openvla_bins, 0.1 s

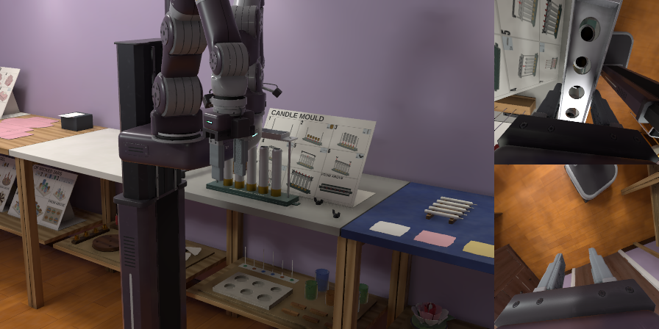R -37 14 1222, -1 96 27, 76 -16 63, 47. L 17 -118 2036, -2 97 26, -57 20 -80, 54. Base. Camera 649, 1 -97 -26

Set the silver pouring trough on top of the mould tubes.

128 128 128 128 128 128 127 128 135 130 128 128 128 118 128 128 128
